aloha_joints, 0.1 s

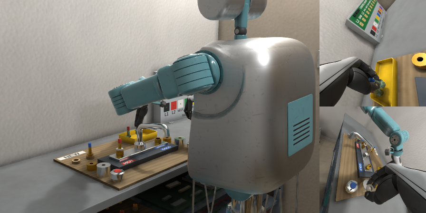R joints 107 74 -119 142 58 -44 34, 347 -198 136, 0 0 -100, 70 71 0, 19, tips 15 30 124, 24 63 126, 7 65 125. L joints 73 0 -81 67 38 -55 24, 580 -93 86, 22 10 -97, -69 72 -8, 3, tips 15 -37 124, 24 -55 126, 6 -56 125. Torso joints 355. Base. Camera -545 1053 546, 64 -73 -23, -75 -66 0
[1.281, 0.003, -1.412, 1.163, 0.671, -0.957, 0.421, 0.04, 0.015, -0.037, 0.124, 0.024, -0.055, 0.126, 0.006, -0.056, 0.125, 1.863, 1.289, -2.076, 2.478, 1.006, -0.767, 0.592, 0.19, 0.015, 0.030, 0.124, 0.024, 0.063, 0.126, 0.007, 0.065, 0.125, 0.355, 0.000, 0.000, 0.000]

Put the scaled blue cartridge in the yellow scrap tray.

[1.278, 0.002, -1.413, 1.160, 0.667, -0.954, 0.421, 0.00, 0.016, -0.044, 0.122, 0.023, -0.050, 0.124, 0.006, -0.054, 0.124, 1.863, 1.289, -2.076, 2.478, 1.006, -0.767, 0.592, 0.04, 0.016, 0.037, 0.122, 0.024, 0.059, 0.124, 0.007, 0.062, 0.124, 0.355, 0.000, 0.000, 0.000]
